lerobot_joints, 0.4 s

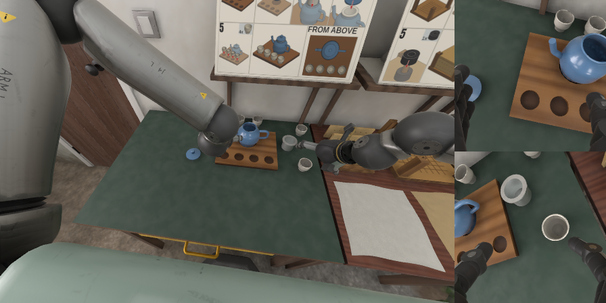R joints 113 66 -116 135 -57 -28 -97, 522 -242 926, 59 13 -79, -24 -92 -33, 85, tips 0 -52 145, 23 101 131, 0 50 147, -23 103 129. L joints 122 11 -126 126 -68 -31 -59, 549 88 928, 69 6 -72, 13 -99 4, 126, tips 0 74 145, 23 -73 147, 0 -73 147, -23 -73 146. Torso joints 664. Base. Camera 130 8 1384, 62 8 -78, 13 -99 0
{"right_j1.pos": 112.8, "right_j2.pos": 65.7, "right_j3.pos": -115.8, "right_j4.pos": 135.5, "right_j5.pos": -57.4, "right_j6.pos": -27.5, "right_j7.pos": -97.0, "right_grip.pos": 67, "right_thumb_x.pos": 0.0, "right_thumb_y.pos": -52.3, "right_thumb_z.pos": 145.3, "right_index_x.pos": 23.0, "right_index_y.pos": 100.9, "right_index_z.pos": 130.7, "right_middle_x.pos": 0.0, "right_middle_y.pos": 50.3, "right_middle_z.pos": 146.8, "right_ring_x.pos": -23.0, "right_ring_y.pos": 102.8, "right_ring_z.pos": 128.9, "left_j1.pos": 121.6, "left_j2.pos": 10.6, "left_j3.pos": -126.1, "left_j4.pos": 126.1, "left_j5.pos": -68.3, "left_j6.pos": -30.8, "left_j7.pos": -58.5, "left_grip.pos": 100, "left_thumb_x.pos": 0.0, "left_thumb_y.pos": 74.2, "left_thumb_z.pos": 144.9, "left_index_x.pos": 23.0, "left_index_y.pos": -73.3, "left_index_z.pos": 146.8, "left_middle_x.pos": 0.0, "left_middle_y.pos": -73.0, "left_middle_z.pos": 146.6, "left_ring_x.pos": -23.0, "left_ring_y.pos": -72.8, "left_ring_z.pos": 146.5, "t1.pos": 664.0, "forward.pos": 0.0, "left.pos": 0.0, "turn_left.pos": 0.0}

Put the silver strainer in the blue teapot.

{"right_j1.pos": 111.9, "right_j2.pos": 67.5, "right_j3.pos": -118.2, "right_j4.pos": 133.3, "right_j5.pos": -49.2, "right_j6.pos": -29.0, "right_j7.pos": -115.3, "right_grip.pos": 68, "right_thumb_x.pos": 0.0, "right_thumb_y.pos": -51.9, "right_thumb_z.pos": 145.3, "right_index_x.pos": 23.0, "right_index_y.pos": 103.2, "right_index_z.pos": 128.5, "right_middle_x.pos": 0.0, "right_middle_y.pos": 50.7, "right_middle_z.pos": 146.8, "right_ring_x.pos": -23.0, "right_ring_y.pos": 102.9, "right_ring_z.pos": 128.8, "left_j1.pos": 121.5, "left_j2.pos": 19.2, "left_j3.pos": -129.2, "left_j4.pos": 132.1, "left_j5.pos": -64.7, "left_j6.pos": -38.1, "left_j7.pos": -67.3, "left_grip.pos": 100, "left_thumb_x.pos": 0.0, "left_thumb_y.pos": 75.4, "left_thumb_z.pos": 145.2, "left_index_x.pos": 23.0, "left_index_y.pos": -72.5, "left_index_z.pos": 146.9, "left_middle_x.pos": 0.0, "left_middle_y.pos": -72.1, "left_middle_z.pos": 146.7, "left_ring_x.pos": -23.0, "left_ring_y.pos": -71.9, "left_ring_z.pos": 146.6, "t1.pos": 663.5, "forward.pos": -0.1, "left.pos": 0.0, "turn_left.pos": 0.0}
